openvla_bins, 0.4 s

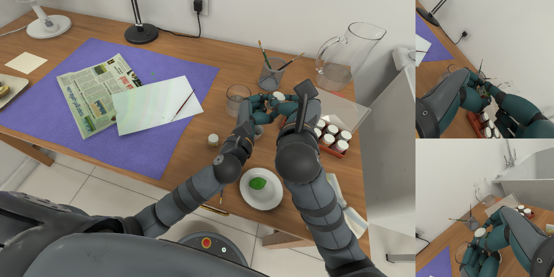R 179 -95 455, -27 -48 83, 95 -25 17, 15, tips 22 23 125, 15 62 126, 7 45 62, -10 43 56, -22 41 51. L 175 -89 477, 91 -32 26, 41 78 -47, 6, tips 15 -33 123, 16 -63 125, 7 -45 63, -10 -43 56, -22 -42 51. Camera 1280, 0 -53 -85

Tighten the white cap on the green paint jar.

128 128 128 128 128 128 2 127 121 132 126 134 132 128 128 128 128 128 128 128 128 128 128 128 128 128 128 128 27 127 137 130 127 118 131 128 128 128 128 128 128 128 128 128
